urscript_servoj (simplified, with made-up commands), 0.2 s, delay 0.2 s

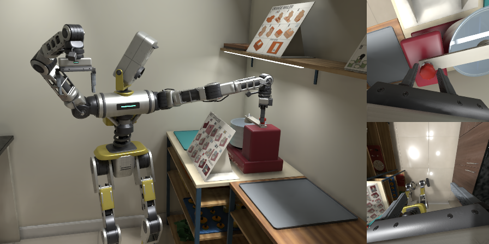R joints -22 147 46 69 -42 112 -156, 402 -280 518, 0 0 -100, 0 -100 0, 110. L joints 108 30 81 51 77 99 145, 333 670 292, 0 0 -100, -75 66 0, 47. Torso joints 417. Base. Camera 1676 -452 749, -87 42 -27, 43 90 2
right: servoj([-0.3780, 2.5621, 0.8062, 1.2116, -0.7318, 1.9584, -2.7270])
right: rq_move(0)
left: servoj([1.8911, 0.5323, 1.4183, 0.8919, 1.3492, 1.7296, 2.5310])
left: rq_move(146)
set_torso([0.417])
set_base([0.000, 0.000, 0.0000])

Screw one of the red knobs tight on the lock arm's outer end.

left: servoj([1.8918, 0.5323, 1.4187, 0.8928, 1.3494, 1.7300, 2.5334])
left: rq_move(195)
